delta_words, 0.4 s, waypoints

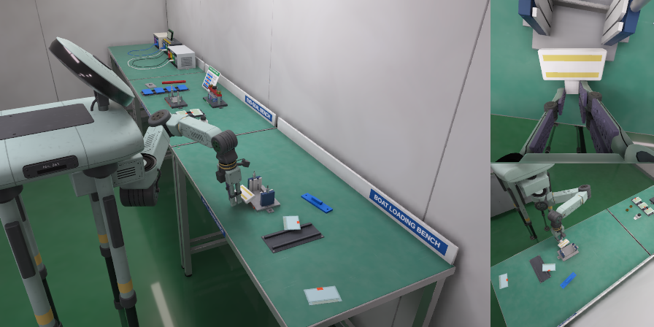R -33 828 1213, 12 99 7, 54 0 -84, 23. Base. Camera 870, 1 49 87, 100 -1 0

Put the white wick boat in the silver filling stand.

R right 4 down 2 away 3 tipnear 4 tipleft 6 close 14 B500500500
